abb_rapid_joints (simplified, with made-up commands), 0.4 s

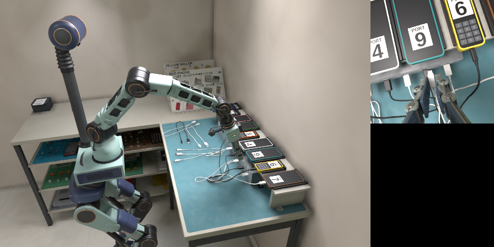R joints 44 39 35 86 -23 43 -2, 638 -201 133, 33 -2 -94, -4 -100 0, 12. Torso joints 291. Base. Camera 191 -1113 871, 18 85 -49, 97 -23 -4
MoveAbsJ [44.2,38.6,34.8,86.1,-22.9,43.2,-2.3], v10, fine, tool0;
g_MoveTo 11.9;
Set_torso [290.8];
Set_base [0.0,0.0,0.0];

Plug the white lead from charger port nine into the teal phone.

MoveAbsJ [43.0,39.9,34.3,84.1,-23.3,43.5,-2.0], v30, fine, tool0;
g_MoveTo 0.1;
